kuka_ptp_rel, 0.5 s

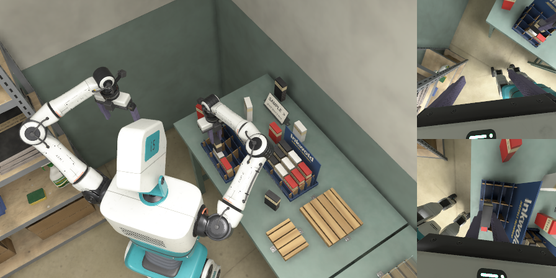R joints 111 15 -110 79 -67 81 12, 501 -58 178, -2 -1 -100, 73 -68 0, 27. L joints -10 138 40 102 -38 98 -143, 347 269 411, 0 0 -100, 0 -100 0, 128. Torso joints 405. Base. Camera -379 -468 1716, 48 24 -84, 33 -94 -8

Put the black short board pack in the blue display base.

R: PTP_REL {A1 -3.61, A2 -10.01, A3 1.14, A4 -16.64, A5 0.66, A6 2.94, A7 -6.56}
R: GRIP(0.0)
L: PTP_REL {A1 -0.08, A2 0.06, A3 0.01, A4 -0.05, A5 0.00, A6 -0.03, A7 -0.01}
